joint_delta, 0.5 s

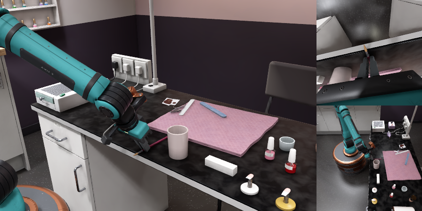R joints 13 -4 128 35 45 -80, 606 -29 15, 33 34 -88, -71 71 1, 6. Camera 635 -939 529, 2 93 -38, 100 -4 -5

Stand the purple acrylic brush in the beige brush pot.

R500485479481531528494
